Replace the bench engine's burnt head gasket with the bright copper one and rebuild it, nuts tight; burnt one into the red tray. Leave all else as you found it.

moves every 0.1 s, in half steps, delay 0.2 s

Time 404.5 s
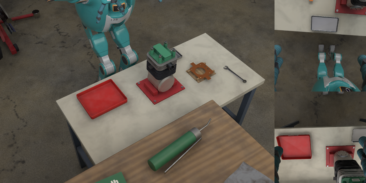C549 R462747599500600500582500558126t500425646i512574647m488574647e390707591 L544736632500600501419500442126t500575645i512426647m488426647e565699701

hold
R500492500e506512487 L498492501e509510492
R499474503499500498500e516524472 L498474504499500498500e520522479
R498460501e523522468 L499456503e519518473
R498456501e528516472 L500454500e512508472
R499462498e528514477 L502464499500500500500e504500479
R501480497e527520482 L502484496e502498487
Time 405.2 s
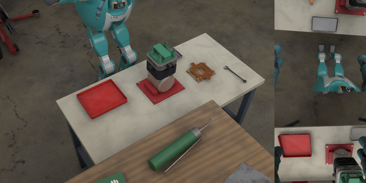C549 R462741599501600500582499558126t500425646i512574647m488574647e393710587 L544729633501600500419501442126t500575645i512426647m488426647e568702697

R502502496501500502500e516520488 L502502496501500502500
L501506497
hold
R500494500500500500500 L498494501500500500500
hold
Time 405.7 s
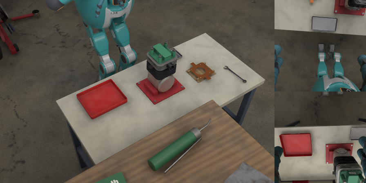C549 R463738599500600500582499558126t500425646i512574647m488574647e398714583 L544727632500600500419500442126t500575645i512426647m488426647e569702694

R500500500 L500500500 B502500500
B510498500
B523496500
L503502494 B537494499
B549493499
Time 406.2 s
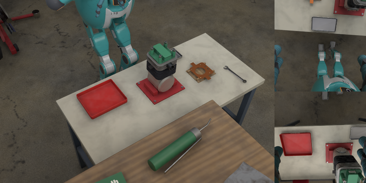C549 R464737596501600500582500558126t500425646i512574647m488574647e400714579 L545726629500600500419500442126t500575645i512426647m488426647e571702690

B556491499
B561490500
B562490499
B559491499
B553492499
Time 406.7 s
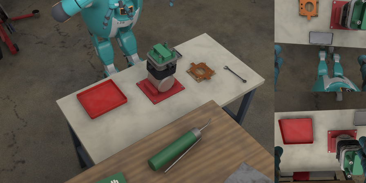C549 R476737571500600500582499558126t500425646i512574647m488574647e410714558 L558726604500600500419500442126t500575645i512426647m488426647e581702669

B544493500
B533495500
B520497500
hold
hold
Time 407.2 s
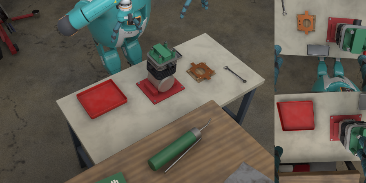C549 R487738548500600501582499557126t500425646i512574647m488574647e422714534 L569727581500600501418500442126t500575645i512426647m488426647e593702644

hold
hold
hold
hold
hold
